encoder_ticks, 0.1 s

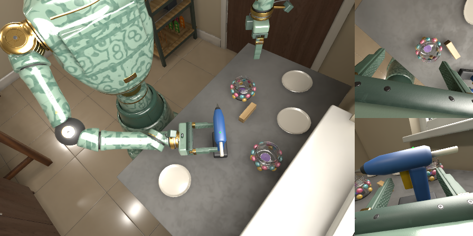R joints 59 13 -94 67 -94 -31 -11, 569 101 902, 59 81 2, 81 -59 1, 85. L joints 42 69 -23 107 130 -139 -53, 417 434 1012, 0 0 -100, 75 -66 0, 110. Torso joints 342. Base. Camera 852 -113 1625, -50 19 -84, 57 81 -16
2716,2197,982,2816,978,1700,1924,85,2532,2830,1782,3267,3531,469,1447,110,342,0,0,2048

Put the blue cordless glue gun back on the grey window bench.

2694,2268,999,2914,1000,1708,1865,85,2532,2830,1782,3268,3531,469,1447,110,342,0,0,2048
